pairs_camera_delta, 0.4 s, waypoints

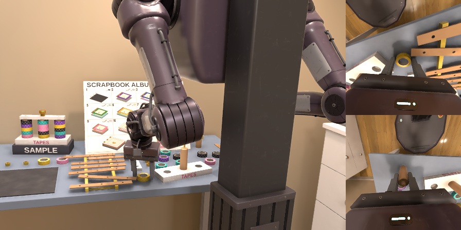R 227 151 1172, -4 97 23, -92 5 -38, 25. L -99 200 1124, 0 88 47, -99 -7 12, 47. Base. Camera 472, 4 -97 -23

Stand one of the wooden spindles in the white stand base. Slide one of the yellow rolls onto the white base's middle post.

R: position x=-4 y=-4 z=-1 grip=-24 | L: position x=+0 y=+1 z=+0 rotation rx=+0.2 ry=+0.5 rz=+0.0 grip=-11 | base forward=+0 left=+0 turn_left=+0.0
